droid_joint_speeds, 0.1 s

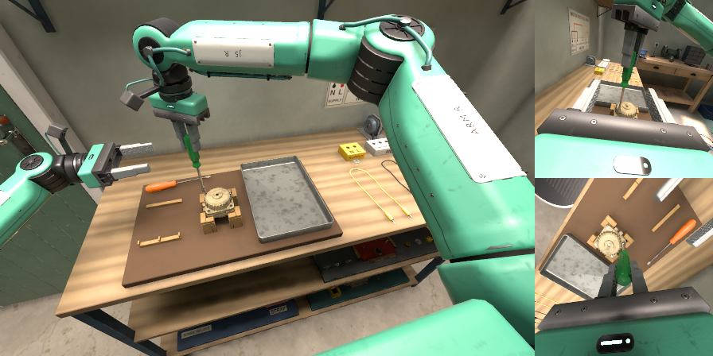R joints 111 9 -98 78 -70 90 -76, 608 43 284, 1 0 -100, 60 80 1, 21. L joints 52 48 -47 93 148 -58 104, 618 152 259, 0 -100 2, -100 0 0, 75. Torso joints 585. Base. Camera 136 -20 582, 71 -19 -68, -26 -97 0

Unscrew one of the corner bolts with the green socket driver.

[0.28, 0.03, -0.33, 0.01, 0.36, -0.18, 2.08, 1.00, 0.02, 0.00, 0.00, 0.01, 0.00, 0.01, 0.02, 0.32, -0.009, 0.000, 0.000, 0.00]
